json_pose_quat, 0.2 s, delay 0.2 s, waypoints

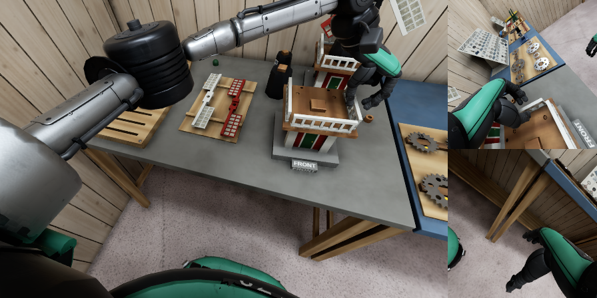R 115 -449 669, 1 1 -100, 100 0 1, 96, tips 15 -12 123, 21 106 124, 4 106 125, -13 107 122, -28 104 102. L 542 -161 1003, -3 -3 -100, -17 99 -2, 20, tips 15 -29 125, 24 -64 126, 6 -65 126, -10 -39 64, -22 -39 59. Base. Head 17 49. Camera 115 23 1315, 55 19 -81, 29 -96 -3
{"right": {"position": [0.115, -0.449, 0.669], "rotation": [0.001, -0.706, -0.708, -0.006], "gripper": 0.096, "thumb": [0.015, -0.012, 0.123], "index": [0.021, 0.106, 0.124], "middle": [0.004, 0.106, 0.125], "ring": [-0.013, 0.107, 0.122], "little": [-0.028, 0.104, 0.102]}, "left": {"position": [0.542, -0.161, 1.003], "rotation": [0.015, 0.085, -0.996, 0.012], "gripper": 0.020, "thumb": [0.015, -0.029, 0.125], "index": [0.024, -0.064, 0.126], "middle": [0.006, -0.065, 0.126], "ring": [-0.010, -0.039, 0.064], "little": [-0.022, -0.039, 0.059]}, "base": [0.000, 0.000, 0.000], "head": [0.300, 0.852]}

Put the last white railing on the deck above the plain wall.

{"right": {"rotation": [0.001, -0.705, -0.709, -0.005]}, "left": {"position": [0.543, -0.102, 1.032], "rotation": [0.016, 0.132, -0.991, 0.012], "gripper": 0.021, "thumb": [0.014, -0.029, 0.125], "index": [0.023, -0.064, 0.126], "middle": [0.006, -0.064, 0.126], "ring": [-0.010, -0.040, 0.065], "little": [-0.021, -0.039, 0.059]}, "head": [0.298, 0.850]}
